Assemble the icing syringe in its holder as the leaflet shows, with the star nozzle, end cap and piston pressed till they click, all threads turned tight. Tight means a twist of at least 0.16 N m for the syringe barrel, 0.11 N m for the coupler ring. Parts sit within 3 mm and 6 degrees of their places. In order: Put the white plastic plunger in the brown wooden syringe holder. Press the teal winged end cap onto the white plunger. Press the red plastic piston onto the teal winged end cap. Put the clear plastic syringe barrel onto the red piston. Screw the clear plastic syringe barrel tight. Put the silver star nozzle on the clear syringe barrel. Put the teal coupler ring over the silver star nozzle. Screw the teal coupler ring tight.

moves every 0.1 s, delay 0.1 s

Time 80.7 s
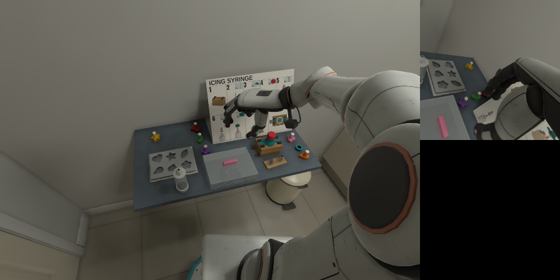C550 R522623369477597509417475550065t522524677i534609678m509610678r486557593l469555584e541528260 E502550

R451503477504490507500
R451505477505490507500
R451507477506490507500
R452509476506490507500
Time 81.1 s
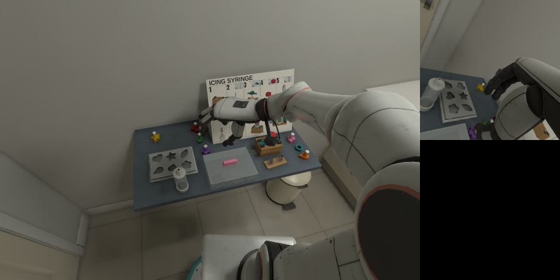C550 R500625360467594513413465535065t522524677i534610678m509610678r486557593l469555584e540529254 E502550

R453512476505490507500
R456514477505491507500
R466515480505493506500
R477515484504494505500
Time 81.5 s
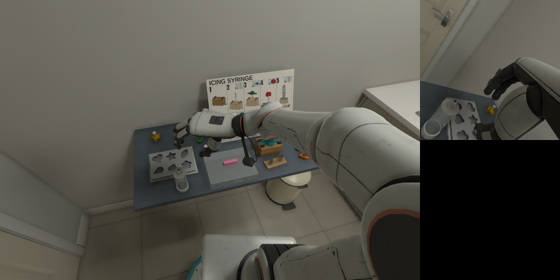C550 R481630350458590515413456521065t522524677i534610678m509610678r486557593l469555584e542529254 E502550

R490509491
R497504497
R500500499500500501500
hold
